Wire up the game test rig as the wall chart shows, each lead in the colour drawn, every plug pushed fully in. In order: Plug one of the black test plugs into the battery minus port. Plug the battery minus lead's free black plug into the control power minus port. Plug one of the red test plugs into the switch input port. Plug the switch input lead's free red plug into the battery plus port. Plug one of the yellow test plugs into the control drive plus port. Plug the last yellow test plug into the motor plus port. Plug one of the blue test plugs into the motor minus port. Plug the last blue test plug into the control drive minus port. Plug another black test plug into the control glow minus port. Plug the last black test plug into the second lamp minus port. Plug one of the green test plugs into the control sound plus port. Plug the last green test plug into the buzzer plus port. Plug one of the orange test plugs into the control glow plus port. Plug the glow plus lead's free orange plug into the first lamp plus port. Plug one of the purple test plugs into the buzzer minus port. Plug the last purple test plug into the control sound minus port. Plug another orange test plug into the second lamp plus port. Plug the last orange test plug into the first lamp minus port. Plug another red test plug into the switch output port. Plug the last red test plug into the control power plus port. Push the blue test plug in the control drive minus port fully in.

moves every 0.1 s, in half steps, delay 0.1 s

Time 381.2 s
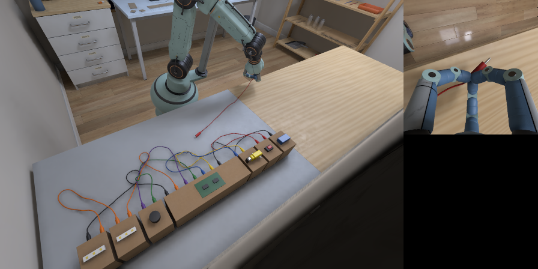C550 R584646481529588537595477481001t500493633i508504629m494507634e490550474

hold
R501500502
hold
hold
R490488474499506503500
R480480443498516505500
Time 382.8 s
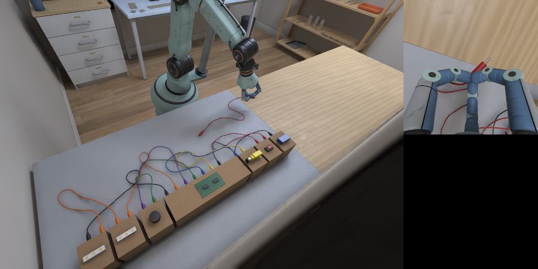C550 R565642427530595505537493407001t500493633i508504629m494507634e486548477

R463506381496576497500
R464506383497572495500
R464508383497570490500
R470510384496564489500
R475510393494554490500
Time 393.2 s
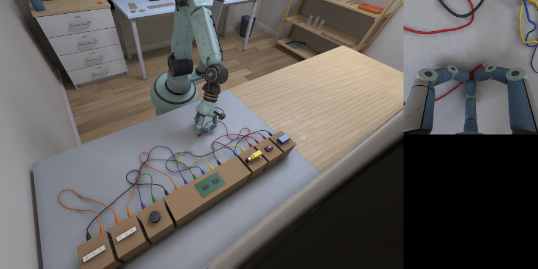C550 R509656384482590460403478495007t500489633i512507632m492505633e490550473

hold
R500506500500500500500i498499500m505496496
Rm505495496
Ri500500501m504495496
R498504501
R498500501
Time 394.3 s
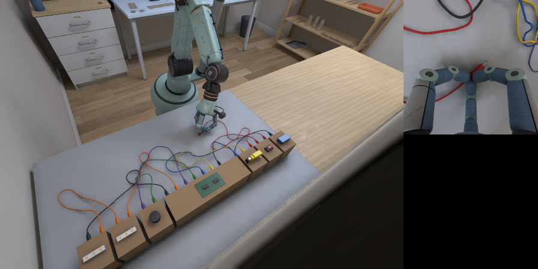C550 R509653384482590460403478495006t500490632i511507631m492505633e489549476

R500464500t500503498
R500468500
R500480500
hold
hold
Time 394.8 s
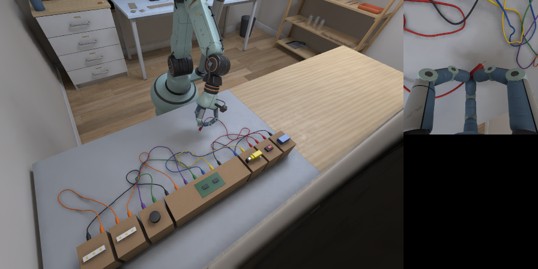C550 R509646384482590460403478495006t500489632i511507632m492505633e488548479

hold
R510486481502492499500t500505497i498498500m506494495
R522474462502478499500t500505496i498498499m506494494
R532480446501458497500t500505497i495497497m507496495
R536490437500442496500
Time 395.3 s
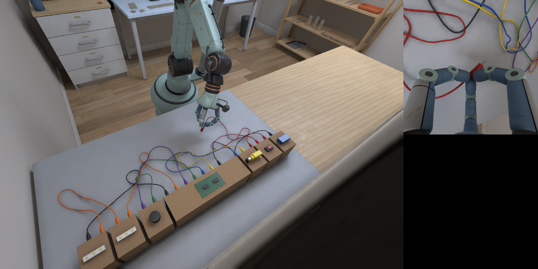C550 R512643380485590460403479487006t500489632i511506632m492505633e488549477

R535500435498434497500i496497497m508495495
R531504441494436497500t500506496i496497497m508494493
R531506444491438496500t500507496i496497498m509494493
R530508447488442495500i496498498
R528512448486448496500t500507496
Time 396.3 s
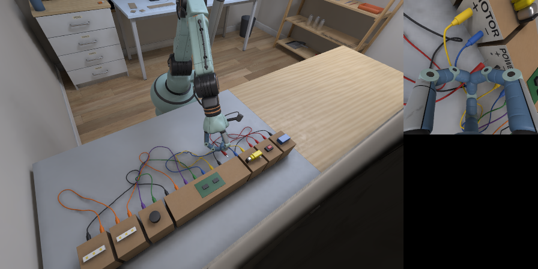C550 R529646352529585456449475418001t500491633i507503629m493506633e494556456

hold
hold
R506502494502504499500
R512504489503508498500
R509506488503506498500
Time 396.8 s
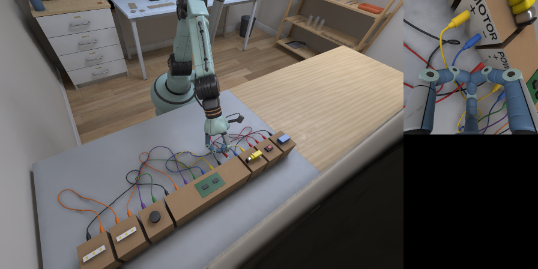C550 R530646351529585455448475419001t500491633i507503629m493506634e494556455

R502508492
R498508492
R498508492
R497508495
R497508495
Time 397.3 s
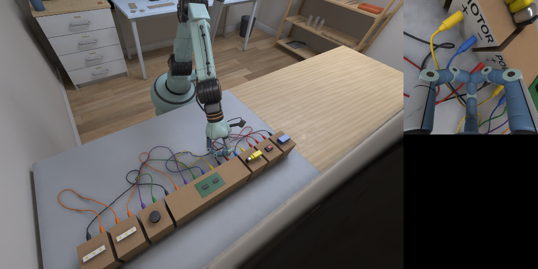C550 R531648348529585456446476419001t500491632i507503629m493506634e495557453

R502502495
R506498494
R508496493
R507496492t500507496i496499498m509493493
R506498494i496498498m510492492
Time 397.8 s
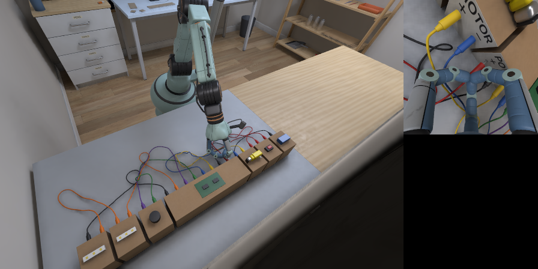C550 R531649347529585456446476419001t500491633i507503629m493506634e495558452

Rt500508495i495498497
Rm510492491
R503500496
Rt500510493i493497495m513491489
R504500495493500495500t500515489i487493489m519487482
R505500493486500492500t500517486i484491485m522485477
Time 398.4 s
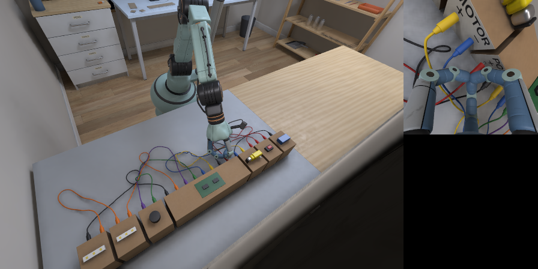C550 R532648347529585456446476419001t500491633i506503629m493506634e495558451

R507500492484500488500
R508500489484500488500t500518486
R507502487482500489500
R507502487483500491500m523485476
R506500490490500494500i484491485
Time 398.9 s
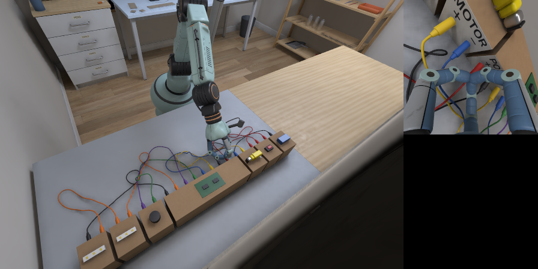C550 R533648346536575445444471423000t500491633i506503629m493506634e495557453

R507500487
R504500491
R503500494
R502500495
hold
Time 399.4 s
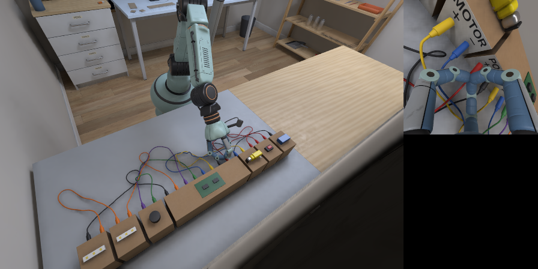C550 R533648345538572442443469424000t500491633i506503629m493506634e494557454

hold
R501500497t500514488i487493488m520487480
R500500500t500501495i499500496m505495491
R498498501t500486500i514509502m488505498
R496498505t500482500i520512503m481509499
R492496511t500479502m478511501
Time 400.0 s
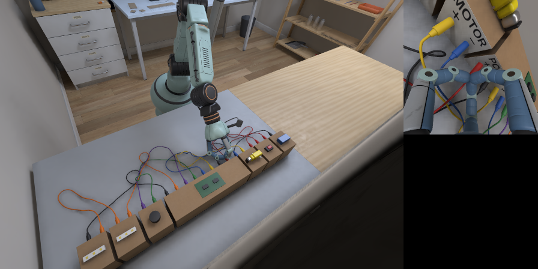C550 R533648345538572442443469424004t500488631i508504628m492505631e494557454

R490492515500502500500t500484501i510506502m482510501
R479476521503504496500t500489500m489506500
R465458524505508493500t500493501m499501501
R447438525510518485500t500501500m504498501
R436424524516528480500t500505500
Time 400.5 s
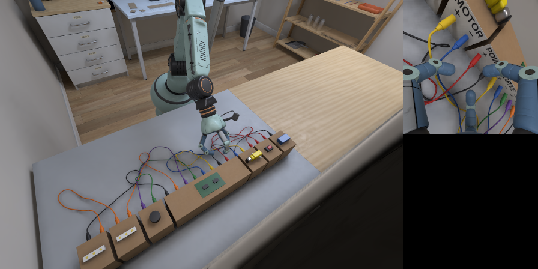C550 R527643350538572442439472425051t500464633i525515632m469517632e492554461

R429418521522534474500t500506499
R426416516523538471500t500504500
R424416512524542468500
R424418512524542468500
R426416511523540471500
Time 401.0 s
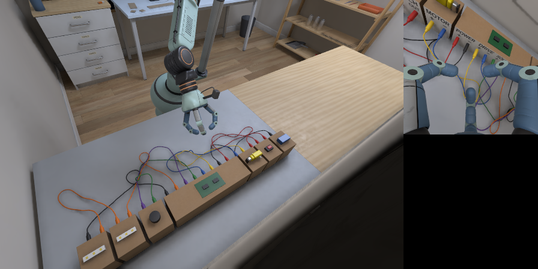C550 R509621355538573443415502447044t500470633i526515632m474515633e490549474

R427418509521538472500
R430424507519532476500
R441436505515526482500
R456452504510516490500
R469466501506508494500
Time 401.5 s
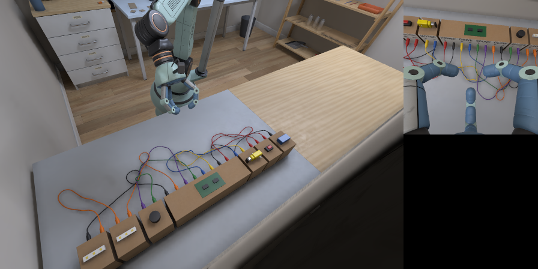C550 R489599358537574444407532481044t500470633i526515632m474515633e491549476

R484484500
hold
R500500500
hold
R503502496t500503500i495497500m505497500
R514514483497496502500t500509500i492495500m509495500
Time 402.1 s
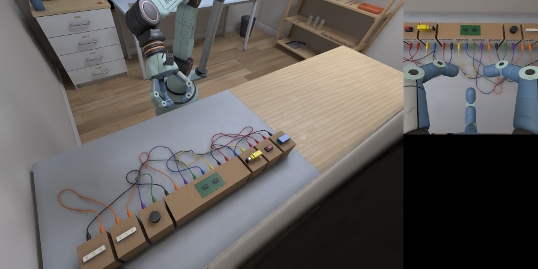C550 R486596358537575445407533483044t500470633i526515632m474515633e491549476

R526534469493488508500t500507500i496498500m505497500
R537564456486474519500i496498500m505497500
R545584450479462528500t500502500i497499500
R546596447473454533500t500502500
R544600448470450537500t500502498i495497498m505497497
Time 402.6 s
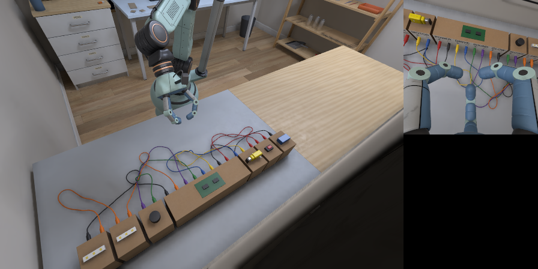C550 R494608349538574444409519464028t500478633i519511632m482511633e489551469

R545602450471450539500t500501500i500499500m501500500
R543602451472452536500t500503498i496497497m505497497
R539592455475458532500t500500501i501501501m498501501
R533580461480466525500
R525560470485480515500t500499501
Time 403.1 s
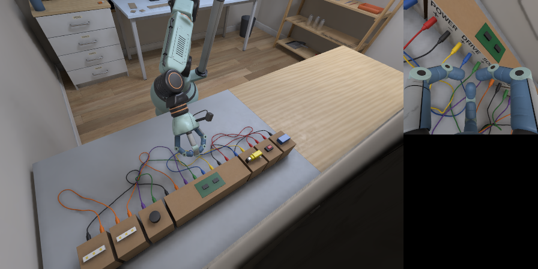C550 R505635336538573443434478428019t500481632i515509631m486508631e488557452

R514542481493490508500
R509520491
R503506496i501500500
hold
hold
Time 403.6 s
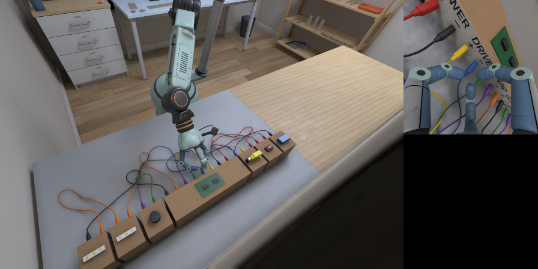C550 R509645331539572442444469423024t500480633i517510632m483510632e489560445

R503506498
R504512495
R506516494
R506514494
R505510497
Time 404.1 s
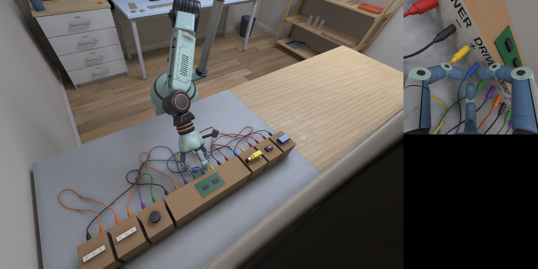C550 R510647331538572442444469423024t500480633i517510632m483510632e489561444

hold
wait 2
Rt500505500i496498500m504498500
hold
R501500497t500505500i496498500m504497500
Rt500504500i496497500m504497500
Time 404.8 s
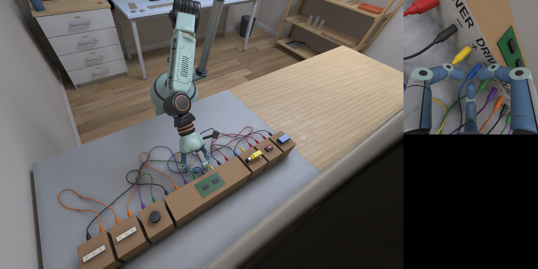C550 R510648330539572442444469423018t500484633i514508632m485509633e489562443

Rt500504500i496497500m505497500
Rt500505500i496497500m505498500
Rt500505499i496498500m505497499
Rt500505499i496498500m506497499
Rt500500499i496498500
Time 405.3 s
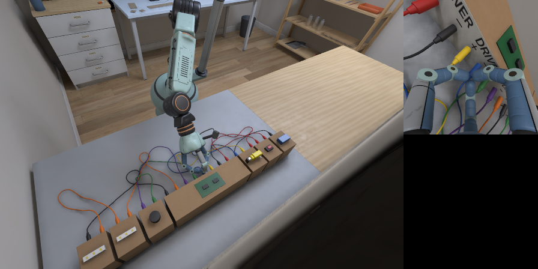C550 R510648330539572442444469423007t500489633i509505633m489506634e489562443

Rt500501499i498499499m503499498
Rt500505497i495497496m506497495
Ri495497496m506497495
Rt500506497i494497496m507497495
Rt500506496m508496494
Ri494497496
Rt500507495i494496496m509495493
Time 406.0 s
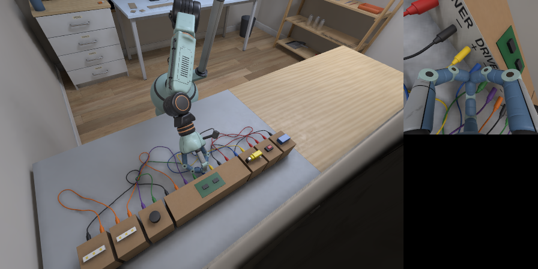C550 R510648330538572442444469423003t500490633i506504631m491505633e489562443

hold
Rt500508495i494497496m510494492
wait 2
R503500496t500509494i492495494m512493490
R504502495t500510493i491495493m513492489
R505502493
R506502490t500511492i490494492m514491488
R506502490m515491488
R508502489t500512492i489494491m516491487
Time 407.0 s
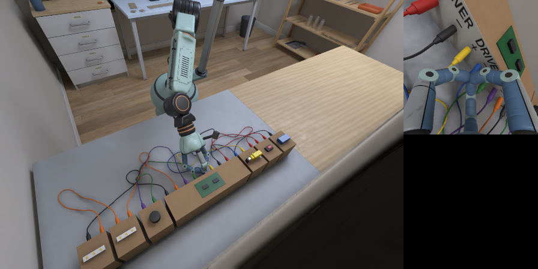C550 R511648330538572442444469423001t500490633i504503630m491505633e489562443

R505502493
R503502496t500513491i488493490m517490486
hold
Rt500514490i487492489m518489484
hold
Rt500515489i486491487m519489482
Rt500514489i486492487
R501502497t500507494i494496493m511493489
R498502501t500492499i509505500m496502496
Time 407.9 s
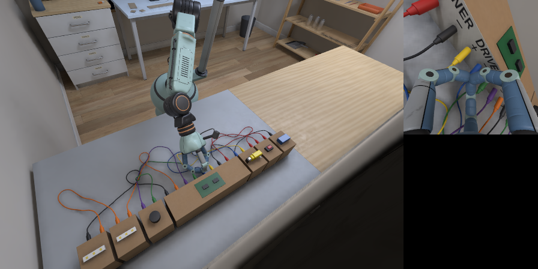C550 R511648330538572442444469423001t500490633i504503630m491506633e489562443

R497502502t500482501i520511503m484509499
R496498505t500480503i521512504m481510501
R494496510t500481503
R491492517500502500500t500487501m493504501
R481474524501506497500t500494499m498501500
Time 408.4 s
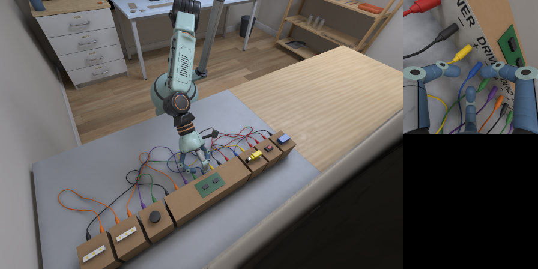C550 R509647332538572442444469423044t500468634i525514633m474515632e489560445

R473452533504512491500t500502498
R464426546514524481500t500505499
R458410551523536471500t500505499m501500500
R455402550526544465500
R454398549529550461500
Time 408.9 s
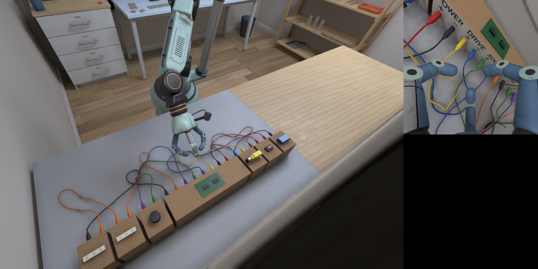C550 R502632341538572442428484433045t500469633i526515633m474515632e488554458

R456398548531550462500
R457398547530548463500
R459406541524542468500
R467420535519532476500
R475440525513520486500
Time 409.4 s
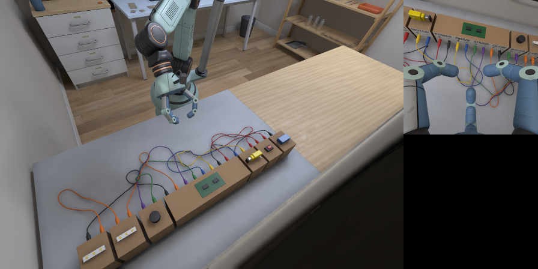C550 R490605354537573443408525472044t500470632i526515633m474515632e490550473

R482458517508510493500
R490478508
hold
R500500500
hold
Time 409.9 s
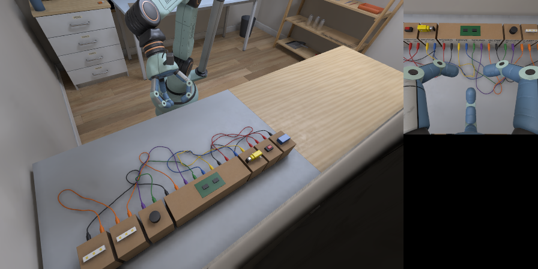C550 R486596358537574444407533483044t500470632i526515633m474515632e491549476

hold
hold
hold
hold
hold
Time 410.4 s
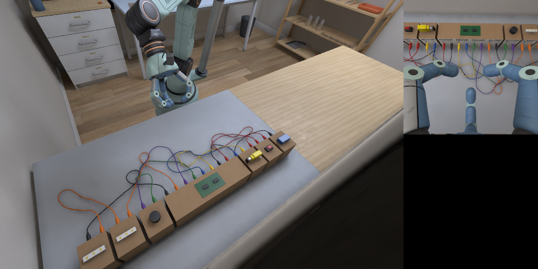C550 R486596358537574444407533482044t500470632i526515633m474515632e491549476

hold
hold
hold
hold
hold
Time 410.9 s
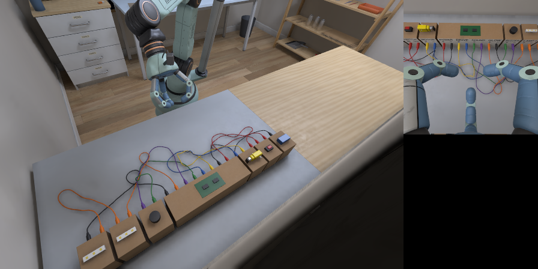C550 R486596358537574444407533482044t500470632i526515633m474515632e491549476

done
